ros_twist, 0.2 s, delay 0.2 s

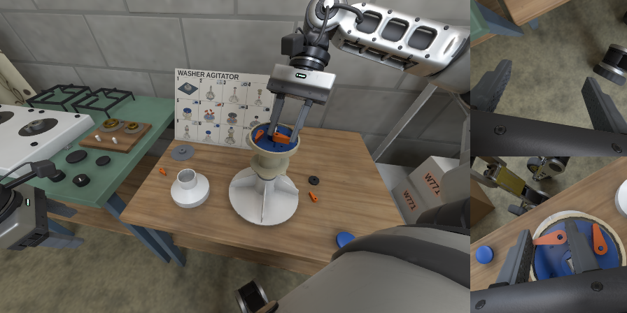R 324 -254 297, -30 45 -84, 83 56 1, 36. L 421 216 132, 6 -25 -97, -97 -24 0, 78. Base. Camera 112 -37 516, 63 -32 -71, -45 -89 0

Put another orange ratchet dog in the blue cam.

right_twist: {linear: {x: 0.003, y: -0.001, z: -0.053}, angular: {x: -0.02, y: -0.04, z: -0.05}}
right_gripper: {position: 0.001}
left_twist: {linear: {x: 0.000, y: 0.000, z: 0.000}, angular: {x: 0.00, y: 0.00, z: 0.00}}
left_gripper: {position: 0.078}
cmd_vel: {linear: {x: 0.000, y: 0.000}, angular: {z: 0.00}}
